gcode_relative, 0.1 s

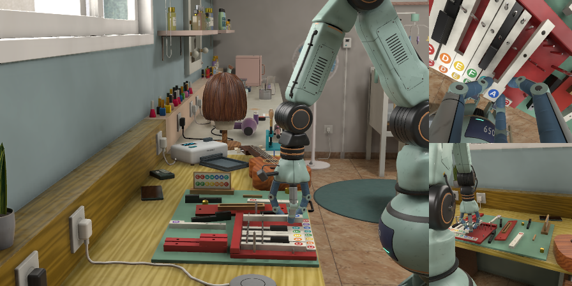R 296 97 59, 1 0 -100, 8 -100 0, 30, tips 0 -24 147, 19 11 147, -19 12 146. Base. Camera 371 1483 521, 8 -98 -20, -100 -8 -1

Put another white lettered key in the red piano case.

G91 G1 X-0.2 Y-0.5 Z-2.2 A-0.1 B-0.2 C0.3 S14.6
